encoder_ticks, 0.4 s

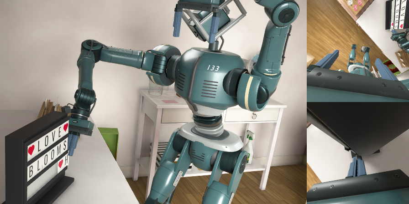R joints 100 51 -122 102 -109 39 -143, 547 -226 98, 47 20 -86, 41 -91 1, 2. L joints 160 13 -132 67 -24 107 -143, 399 121 556, 0 0 -100, 0 -100 0, 110. Torso joints 382. Base. Camera 1288 646 637, -78 -56 -28, -61 79 11
3188,2630,657,3209,811,2488,424,2,3866,2193,542,2806,1771,3263,420,110,382,0,0,2048

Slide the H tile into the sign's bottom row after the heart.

3187,2628,658,3207,812,2488,425,15,3866,2193,542,2806,1771,3263,419,110,382,0,0,2048
